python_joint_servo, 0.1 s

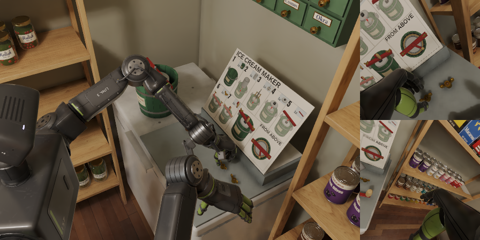R joints 101 25 -76 98 -113 95 -111, 523 -53 1112, 0 0 -100, 100 0 0, 96, tips 15 -12 123, 21 106 124, 4 106 125, -13 107 122, -28 104 102. L joints -66 146 40 90 67 -49 94, 601 275 909, 0 1 -100, -91 -42 -1, 29, tips 15 -24 125, 21 -68 125, 4 -69 125, -12 -68 122, -28 -70 109. Torso joints 405. Base. Camera 384 -481 1852, 5 72 -69, 100 -7 0
right.servo_j([1.757, 0.436, -1.334, 1.714, -1.977, 1.657, -1.931])
right.gripper.move(0.096)
right.move_thumb(0.015, -0.012, 0.123)
right.move_index(0.021, 0.106, 0.124)
right.move_middle(0.004, 0.106, 0.125)
right.move_ring(-0.013, 0.107, 0.122)
right.move_little(-0.028, 0.104, 0.102)
left.servo_j([-1.146, 2.548, 0.690, 1.568, 1.176, -0.849, 1.634])
left.gripper.move(0.029)
left.move_thumb(0.015, -0.024, 0.125)
left.move_index(0.021, -0.068, 0.125)
left.move_middle(0.004, -0.069, 0.125)
left.move_ring(-0.012, -0.068, 0.122)
left.move_little(-0.028, -0.070, 0.109)
torso.move(0.405)
base.move(0.000, 0.000, 0.000)

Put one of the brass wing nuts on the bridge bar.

left.gripper.move(0.031)
left.move_thumb(0.015, -0.023, 0.125)
left.move_index(0.021, -0.070, 0.125)
left.move_middle(0.004, -0.070, 0.125)
left.move_ring(-0.013, -0.070, 0.122)
left.move_little(-0.028, -0.073, 0.109)
